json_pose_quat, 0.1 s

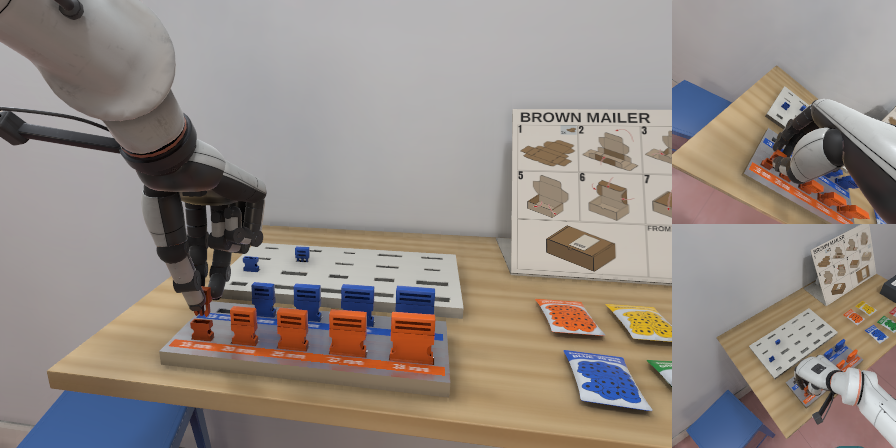R 497 -122 84, 4 0 -100, 99 -11 4, 6, tips 21 52 177, 34 79 178, 9 78 178, -15 61 79, -31 60 72. Base. Camera 3 -318 318, 95 7 -30, 7 -100 -1
{"arm": {"position": [0.497, -0.122, 0.084], "rotation": [0.015, 0.746, 0.666, 0.014], "gripper": 0.006, "thumb": [0.021, 0.052, 0.177], "index": [0.034, 0.079, 0.178], "middle": [0.009, 0.078, 0.178], "ring": [-0.015, 0.061, 0.079], "little": [-0.031, 0.060, 0.072]}, "base": [0.000, 0.000, 0.000]}

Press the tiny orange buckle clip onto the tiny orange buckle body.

{"arm": {"position": [0.494, -0.122, 0.080], "rotation": [0.015, 0.746, 0.666, 0.013], "gripper": 0.000, "thumb": [0.022, 0.064, 0.173], "index": [0.033, 0.074, 0.176], "middle": [0.008, 0.072, 0.175]}}
